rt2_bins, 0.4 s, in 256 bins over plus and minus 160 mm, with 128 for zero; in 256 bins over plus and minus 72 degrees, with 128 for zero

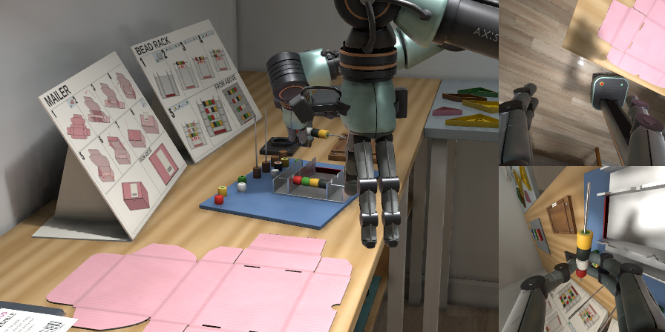R 341 -452 113, -26 -71 -65, 34 57 -75, 11, tips 0 -14 145, 12 15 146, -12 13 146. L 396 364 261, 0 0 -100, 0 -100 0, 126, tips 0 75 145, 12 -74 147, -12 -74 147. Base. Camera 586 1206 599, -7 -95 -32, -100 8 -2

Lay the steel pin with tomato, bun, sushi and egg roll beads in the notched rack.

0 124 134 129 156 108 81 255 128 128 128 128 128 128 128 128 128 128 128 128 128 128 128 0 128 128 128 128 128 128 128 128 128 128 128 128
